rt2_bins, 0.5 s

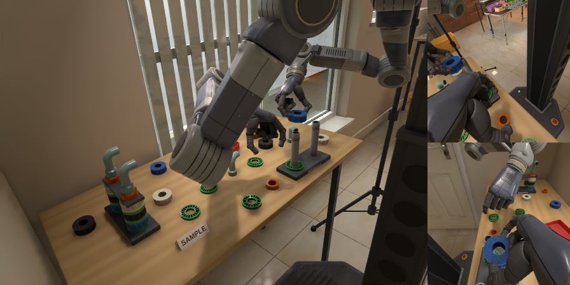R 255 -75 179, -58 17 -80, 29 96 0, 32, tips 15 15 112, 16 78 113, 6 45 62, -10 43 55, -22 42 50. L 226 105 150, -37 13 -92, 34 94 -1, 43, tips 15 -7 119, 15 -86 120, 6 -43 74, -10 -41 66, -22 -39 60. Base. Camera -208 634 534, 70 -54 -46, -65 -76 -9

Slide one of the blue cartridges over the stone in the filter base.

0 109 160 119 126 128 149 210 128 128 128 128 128 128 128 128 128 128 128 128 128 128 128 126 178 66 143 164 130 140 128 128 128 128 128 128 128 128 128 128 128 128 128 128 128 128 128 128
